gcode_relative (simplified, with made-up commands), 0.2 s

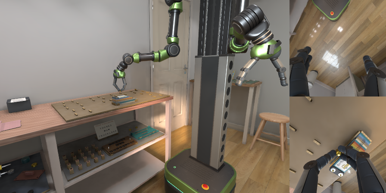R 446 -439 105, -1 0 -100, -71 70 0, 5, tips 0 -12 145, 12 9 147, -12 11 146. L 321 391 213, 0 0 -100, -58 82 0, 126, tips 0 75 145, 12 -74 147, -12 -74 147. Base. Camera 1018 530 295, -63 -75 -22, -76 65 -3

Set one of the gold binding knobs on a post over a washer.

T1 G91 G1 X36.0 Y22.0 Z-0.4 A0.0 B-0.1 C6.8 S0.0
